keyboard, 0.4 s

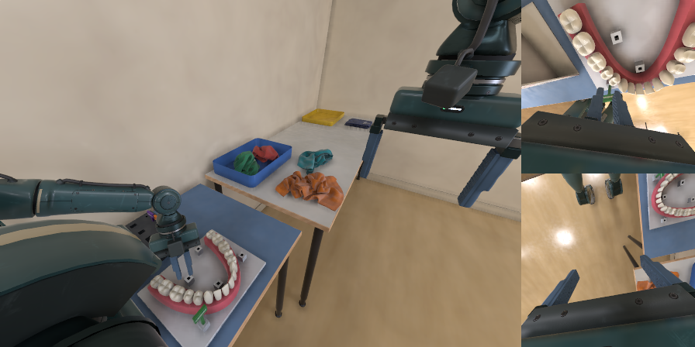R 219 153 230, 0 100 0, -82 0 58, 110. L -205 492 299, 13 94 -30, 91 1 42, 17. Base. Camera 646, 0 52 85, 100 0 0

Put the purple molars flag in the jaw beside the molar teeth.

L> a17 w23 q17
